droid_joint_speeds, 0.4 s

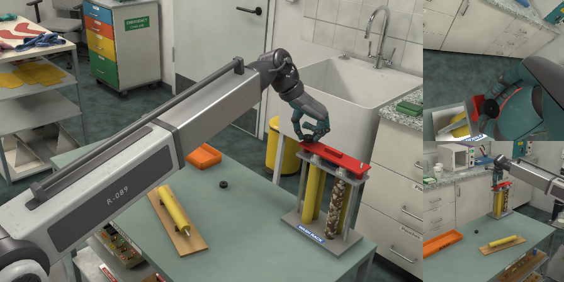R joints -23 101 243 -29 -78 52, 808 236 273, 0 0 -100, 88 -48 0, 21, tips 17 30 121, 23 66 122, 6 66 122, -8 30 74, -16 31 64. Torso joints 686. Base. Camera 147 -568 818, 37 79 -49, 91 -41 2

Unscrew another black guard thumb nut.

[0.30, 0.01, -0.043, 1.33, 0.45, -2.35, 0.94, -0.002, 0.003, 0.001, 0.000, 0.000, 0.000, 0.000, 0.000, -0.003, 0.000, -0.002, -0.007, -0.002, -0.004, -0.010, 0.000, 0.000, 0.000, 0.000]
